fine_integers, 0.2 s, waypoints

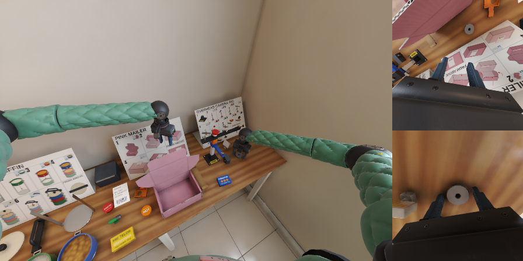R 755 -361 14, 0 0 -100, -59 -81 0, 68. L 676 121 281, 0 0 -100, 37 93 0, 46. Base. Camera 148 -7 863, 72 -5 -69, -7 -100 0
75499,-36142,1445,-29842,9776,-27,6774,67566,12115,28078,-5872,-30860,10,4583,0,0,0

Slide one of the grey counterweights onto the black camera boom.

75508,-36193,1421,-29877,9786,80,3834,67531,12056,28140,-5884,-30946,15,4583,2,-2,0
